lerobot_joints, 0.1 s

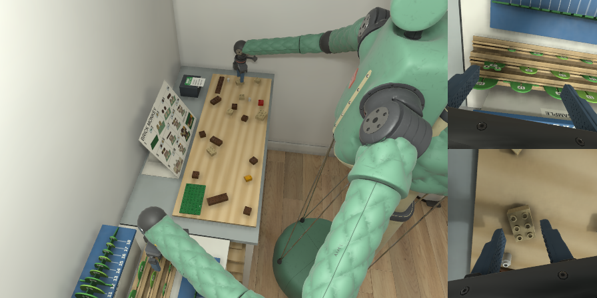R joints 13 53 -19 70 57 -75 -37, 655 -746 817, 0 0 -100, -52 85 0, 48. L joints 31 65 -44 105 67 -85 31, 672 493 1028, 0 0 -100, 0 100 0, 110. Torso joints 946. Base. Camera 358 891 2112, 16 -62 -77, -97 -23 -1
{"right_j1.pos": 12.6, "right_j2.pos": 53.3, "right_j3.pos": -19.5, "right_j4.pos": 69.6, "right_j5.pos": 56.9, "right_j6.pos": -75.0, "right_j7.pos": -36.8, "right_grip.pos": 44, "left_j1.pos": 31.1, "left_j2.pos": 65.2, "left_j3.pos": -44.5, "left_j4.pos": 105.0, "left_j5.pos": 66.7, "left_j6.pos": -85.3, "left_j7.pos": 31.3, "left_grip.pos": 100, "t1.pos": 945.6, "forward.pos": 0.0, "left.pos": 0.0, "turn_left.pos": 0.0}

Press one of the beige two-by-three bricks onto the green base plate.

{"right_j1.pos": 12.6, "right_j2.pos": 53.4, "right_j3.pos": -19.5, "right_j4.pos": 69.7, "right_j5.pos": 56.9, "right_j6.pos": -75.1, "right_j7.pos": -36.7, "right_grip.pos": 44, "left_j1.pos": 31.0, "left_j2.pos": 65.4, "left_j3.pos": -44.4, "left_j4.pos": 105.1, "left_j5.pos": 66.8, "left_j6.pos": -85.3, "left_j7.pos": 31.3, "left_grip.pos": 100, "t1.pos": 945.6, "forward.pos": 0.0, "left.pos": 0.2, "turn_left.pos": 0.0}
